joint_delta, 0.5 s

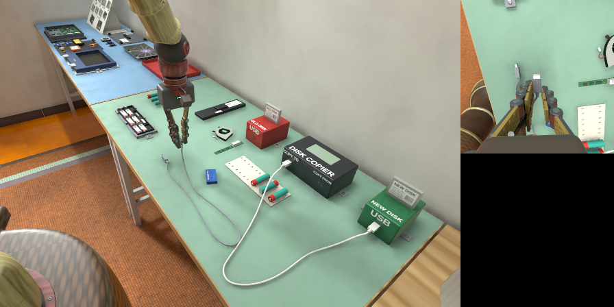R joints -58 30 25 88 0 37 -46, 352 513 90, 0 1 -100, 97 24 0, 15. Torso joints 252. Base. Camera 277 -204 578, 25 75 -61, 96 -29 3

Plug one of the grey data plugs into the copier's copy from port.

R606427486539498547625493 B500500500
